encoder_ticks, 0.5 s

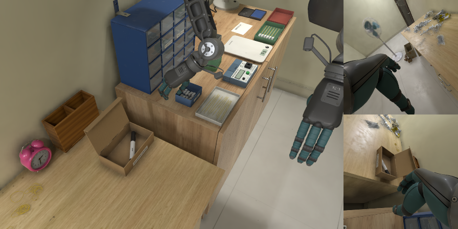R joints -18 99 -39 133 7 -71 109, 291 -488 114, -11 -31 -94, 85 -52 7, 40, tips 15 20 124, 24 74 125, 7 74 125, -10 40 66. L joints 79 18 -84 114 44 -98 90, 457 -47 315, 0 0 -100, -100 0 0, 96, tips 15 12 123, 21 -106 124, 4 -106 125, -13 -107 122. Torso joints 441. Base. Camera 936 -90 786, -59 -37 -72, -52 85 -1
1843,3178,1609,3561,2122,1240,3283,40,15,20,124,24,74,125,7,74,125,-10,40,66,2947,2252,1088,3344,2550,933,3075,96,15,12,123,21,-106,124,4,-106,125,-13,-107,122,441,0,0,2048

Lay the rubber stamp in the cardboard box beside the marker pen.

1843,3178,1609,3560,2121,1242,3282,40,15,20,124,24,74,125,7,75,125,-10,41,65,2948,2252,1088,3344,2550,934,3074,96,15,12,123,21,-106,124,4,-106,125,-13,-107,122,441,0,16,1925
